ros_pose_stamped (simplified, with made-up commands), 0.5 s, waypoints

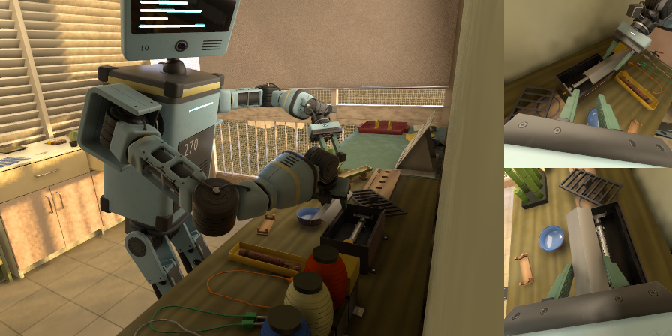R 530 -2 172, 13 57 -81, 97 -24 -1, 54. L 509 216 268, 35 -68 -64, -89 -45 -1, 32. Base. Camera 591 -940 609, -30 90 -32, 95 30 -6
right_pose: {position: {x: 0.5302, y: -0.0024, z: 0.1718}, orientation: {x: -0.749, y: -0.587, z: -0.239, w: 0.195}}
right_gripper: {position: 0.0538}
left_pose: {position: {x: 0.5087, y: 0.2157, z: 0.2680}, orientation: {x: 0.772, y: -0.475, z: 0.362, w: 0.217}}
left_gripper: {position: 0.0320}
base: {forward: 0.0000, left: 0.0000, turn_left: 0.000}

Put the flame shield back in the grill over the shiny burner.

right_pose: {position: {x: 0.5862, y: 0.0399, z: 0.1440}, orientation: {x: -0.748, y: -0.588, z: -0.242, w: 0.192}}
right_gripper: {position: 0.0438}
left_pose: {position: {x: 0.5086, y: 0.2157, z: 0.2679}, orientation: {x: 0.772, y: -0.475, z: 0.363, w: 0.217}}
base: {forward: -0.0001, left: -0.0002, turn_left: 0.000}
